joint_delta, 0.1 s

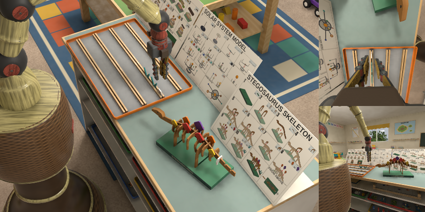R joints -18 21 35 88 -1 37 84, 576 175 138, 0 -1 -100, -91 -42 0, 20. Torso joints 249. Camera 462 -1217 1466, 5 67 -74, 100 -9 -1

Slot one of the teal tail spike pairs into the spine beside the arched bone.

R455512511499510474546500
